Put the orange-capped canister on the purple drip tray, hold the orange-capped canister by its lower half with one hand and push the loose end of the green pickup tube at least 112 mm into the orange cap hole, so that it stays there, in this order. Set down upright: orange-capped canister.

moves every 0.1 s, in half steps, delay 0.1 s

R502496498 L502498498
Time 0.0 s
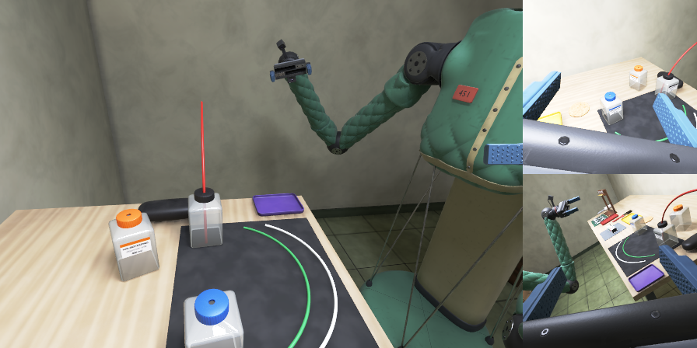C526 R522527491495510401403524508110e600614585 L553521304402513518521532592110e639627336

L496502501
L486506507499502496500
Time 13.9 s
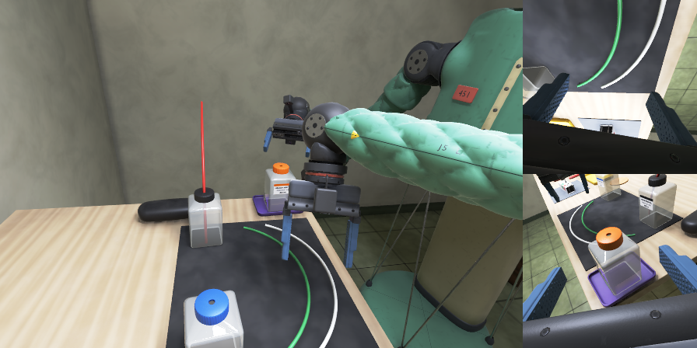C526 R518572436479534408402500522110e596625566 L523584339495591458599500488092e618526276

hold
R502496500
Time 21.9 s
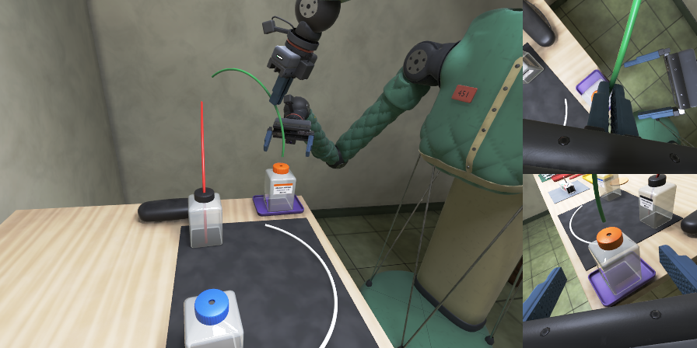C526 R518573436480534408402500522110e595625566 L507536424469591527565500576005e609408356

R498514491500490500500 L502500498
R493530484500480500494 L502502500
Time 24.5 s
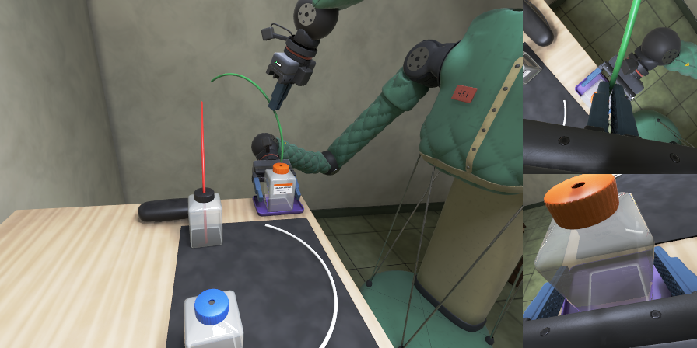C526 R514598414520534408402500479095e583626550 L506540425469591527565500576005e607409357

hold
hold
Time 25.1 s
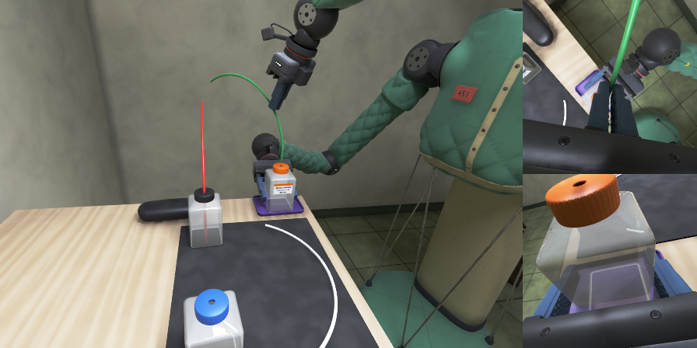C526 R514598414520534408402500479069e583626550 L506540425469591527565500576005e607409357

R502498498500500500490
R502498498500500500490
R502496498500500500490
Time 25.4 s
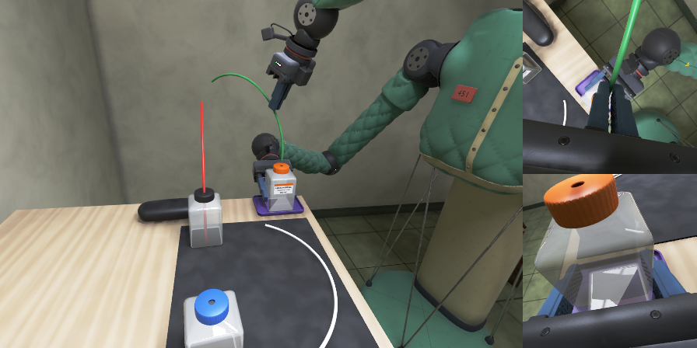C526 R514598414520534408402500479070e583626550 L506540425469591527565500576005e607409357

hold
hold
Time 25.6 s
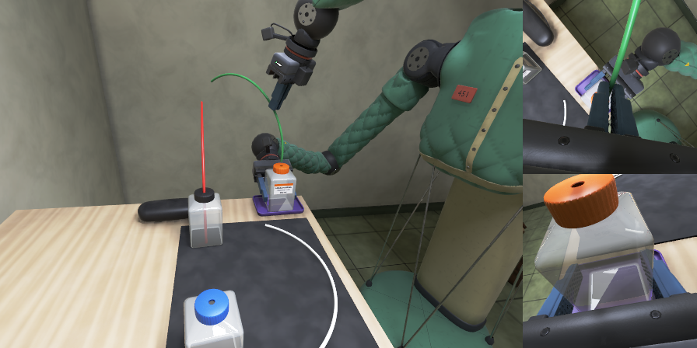C526 R514598414520534408402500479070e583626550 L506540425469591527565500576005e607409357

hold
hold
R502498500 L504498499
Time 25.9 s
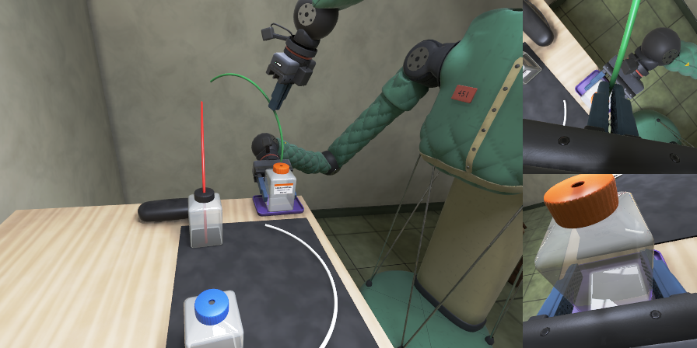C526 R514598414520534408402500479070e583626550 L506540425469591527565500576005e607409357

L504500499
L502504498
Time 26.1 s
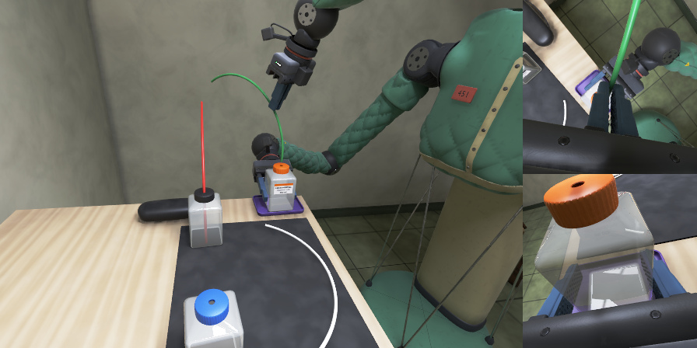C526 R514598414520534408402500479070e583626550 L506540425469591527565500576005e607409357

L502506498
L504508499
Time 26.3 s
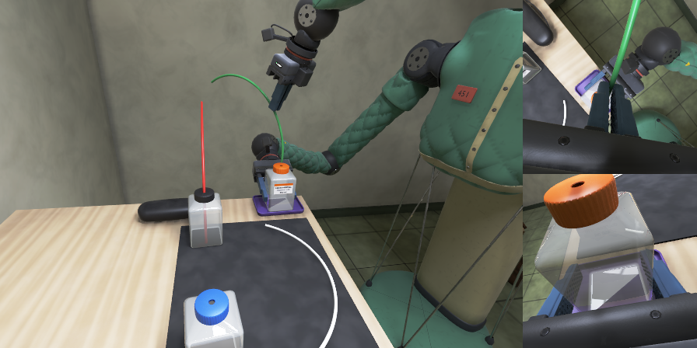C526 R514598414520534408402500479070e583626550 L506541425469591527565500576005e607410357

L504512499
L502518498
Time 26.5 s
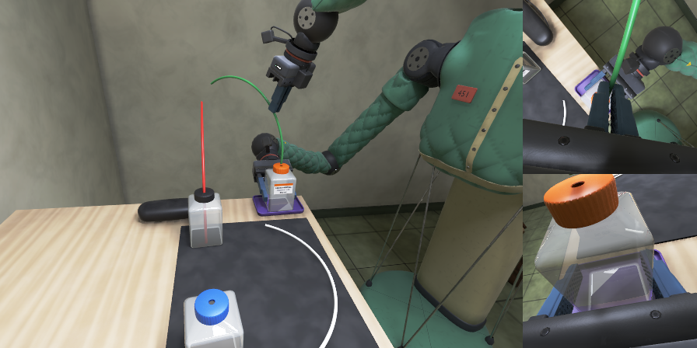C526 R514598414520534408402500479070e583626550 L506542425469591527565500576005e606410358

L502522498
L502528498
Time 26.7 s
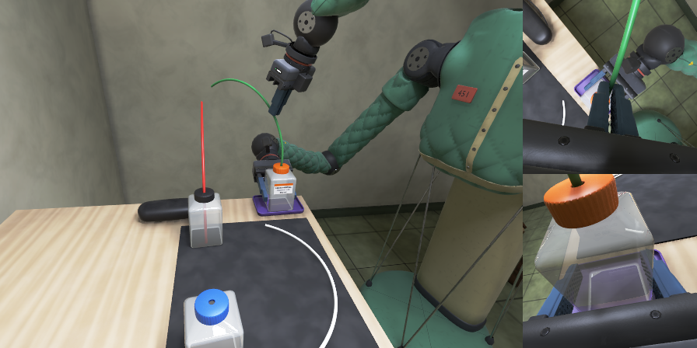C526 R514598414520534408402500479070e583626550 L506544424469591527565500576005e605411358

L504532499
L504532499
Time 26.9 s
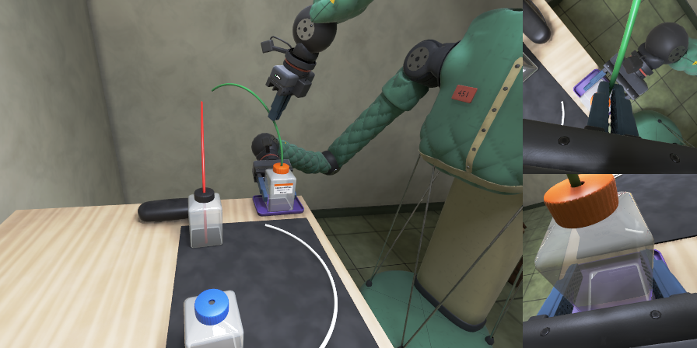C526 R514598414520534408402500479070e583626550 L506548424469591527565500576005e603412359

L504528499
L505520497
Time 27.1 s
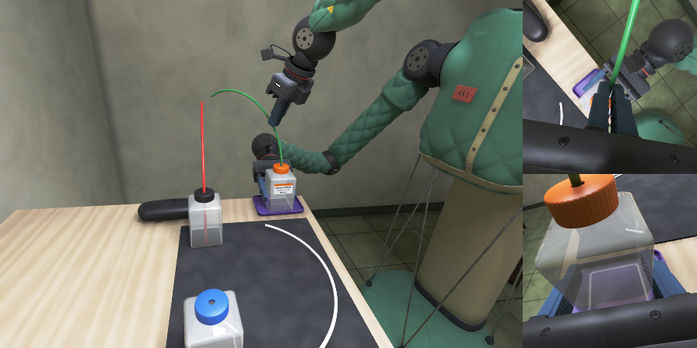C526 R514598414520534408402500479070e583626550 L507552424469591527565500576005e601414360

L505512497
hold
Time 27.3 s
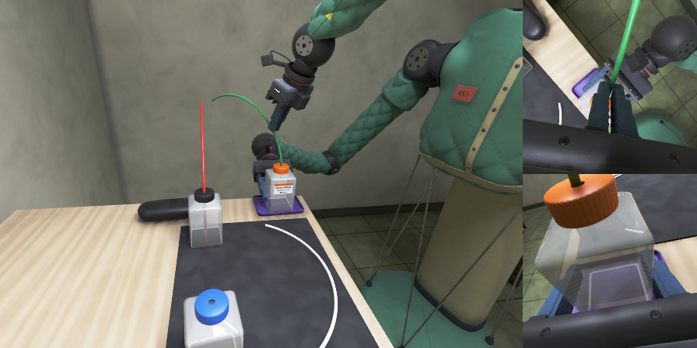C526 R514598414520534408402500479070e583626550 L507554424469591527565500576005e600414360

hold
hold
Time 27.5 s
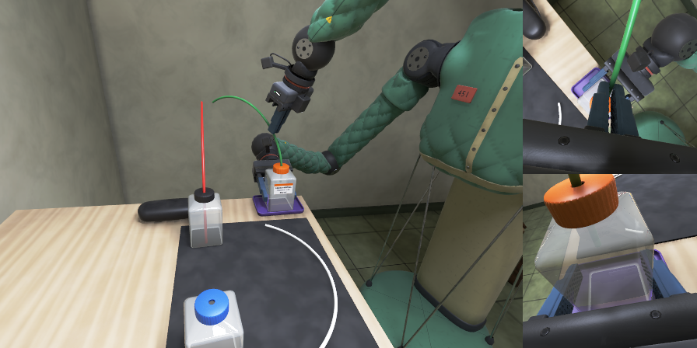C526 R514598414520534408402500479070e583626550 L507554424469591527565500576005e600414360

hold
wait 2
L504506499500502500500
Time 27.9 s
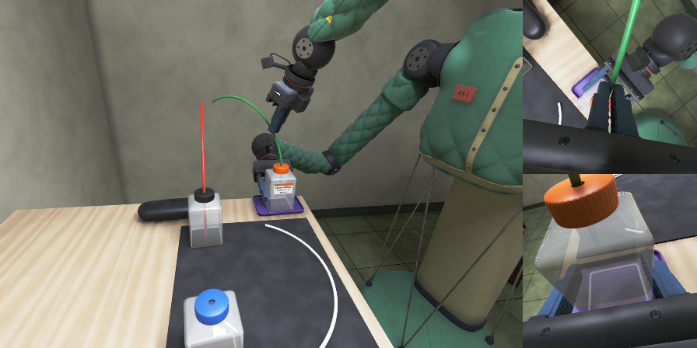C526 R514598414520534408402500479070e583626550 L507554424469591527565500576005e600414361

L507518497500504500500
L509532494500506500500
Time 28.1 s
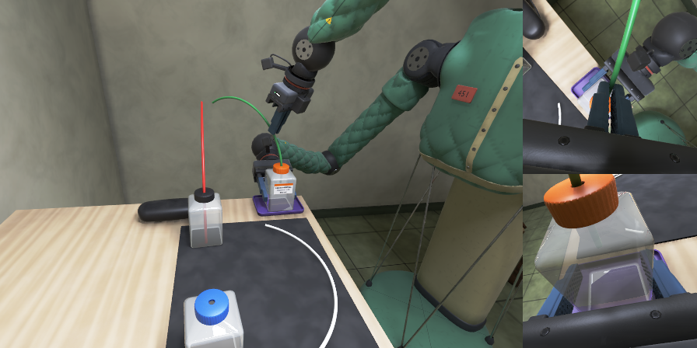C526 R514598414520534408402500479070e583626550 L507556424469591527566500575005e599415360

L514542493500510500500
L518550489500512500500
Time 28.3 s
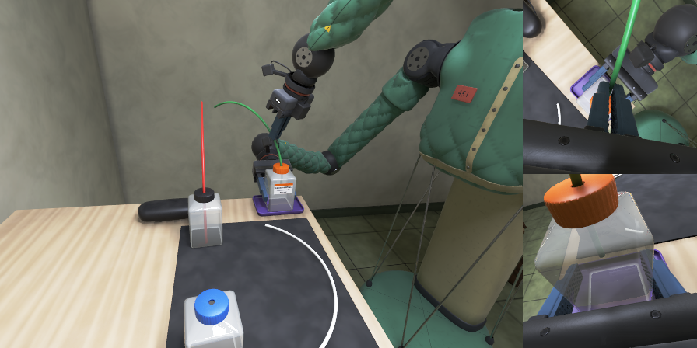C526 R514598414520534408402500479070e583626550 L509563423471591528570500572005e596418358

L519546486500510500500
L517540485500508500500
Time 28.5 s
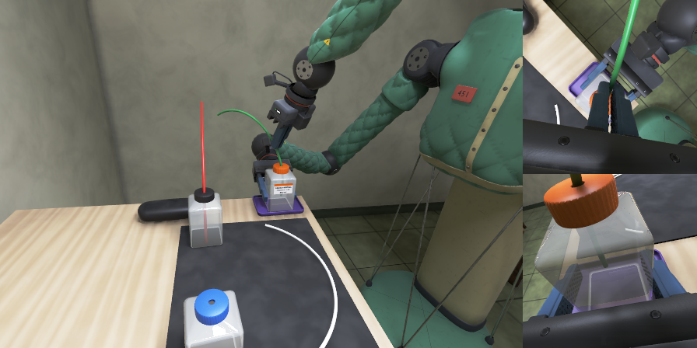C526 R514598414520534408402500479070e583626550 L510567422472591529572500570005e594421356

L515526489500506500500e478528487
L511514494e483522492
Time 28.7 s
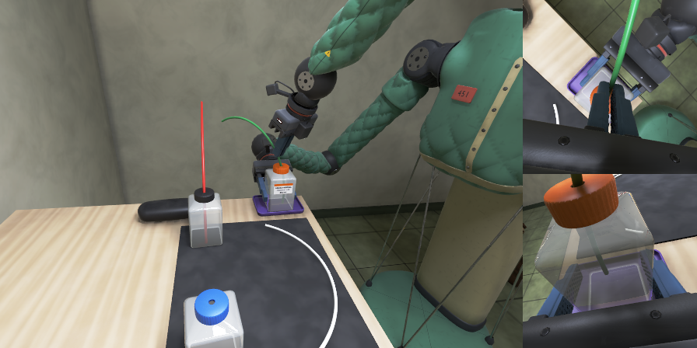C526 R514598414520534408402500479070e583626550 L511571421473591530574500568005e593423355

L507506497e485518493
L505502497
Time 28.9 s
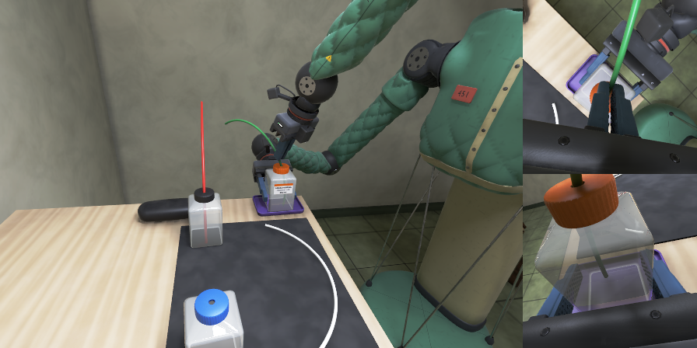C526 R514598414520534408402500479070e583626550 L512571421472591530574500568005e593423356

hold
hold
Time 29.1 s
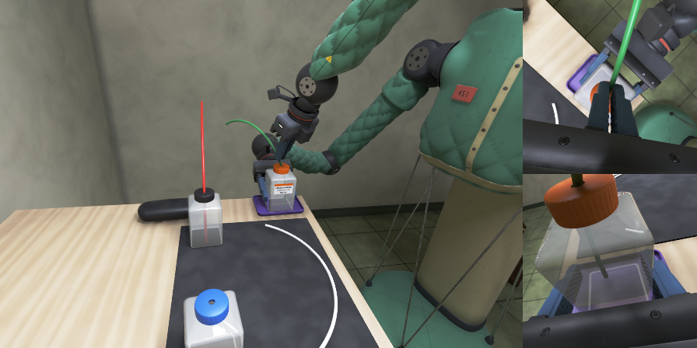C526 R514598414520534408402500479070e583626550 L512571420472591530574500568005e592423355

hold
hold
L502496498500500500530
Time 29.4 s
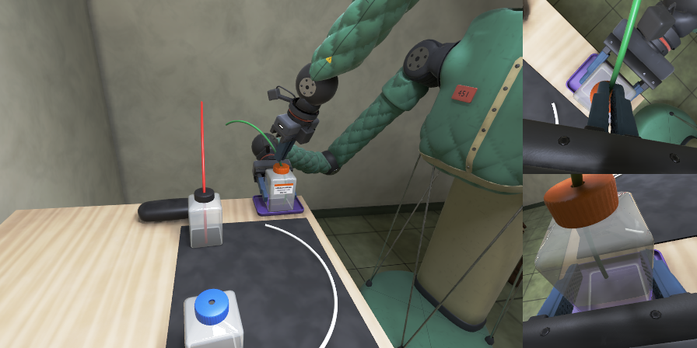C526 R514598414520534408402500479070e583626550 L512572420473591530574500568005e592423355

hold
hold
hold
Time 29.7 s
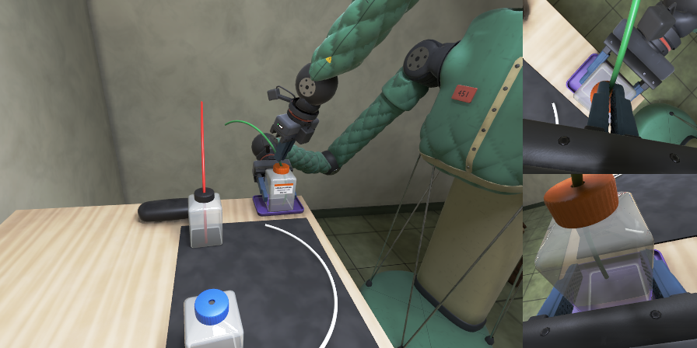C526 R514598414520534408402500479070e583626550 L512571420473591530574500568024e592423355

hold
hold
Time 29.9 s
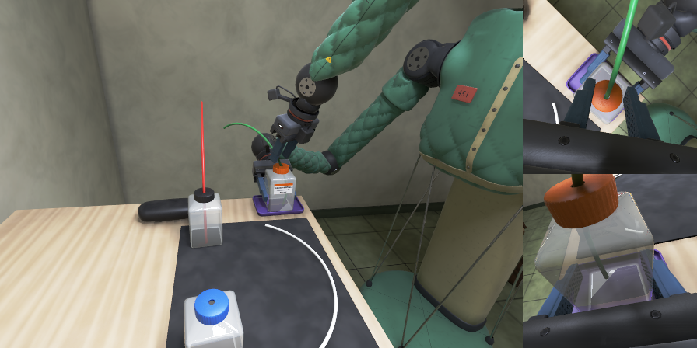C526 R514598414520534408402500479070e583626550 L512571420473591530574500568035e592423355

R502496498500500500530 L504494499500500500519
L509484494
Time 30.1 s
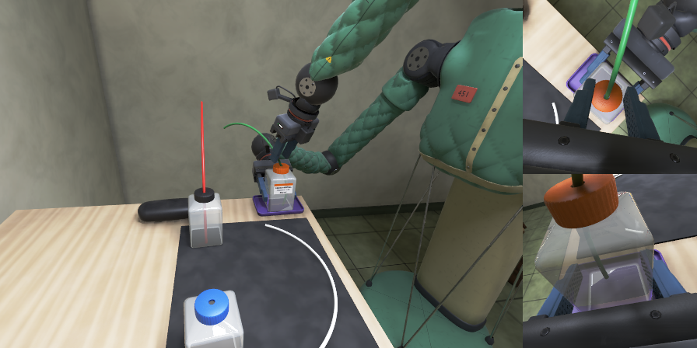C526 R514598414520534408402500479075e583626550 L512571420473592530574500568054e593423355

R502496498500500500540 L515470487500500500519
L525448477
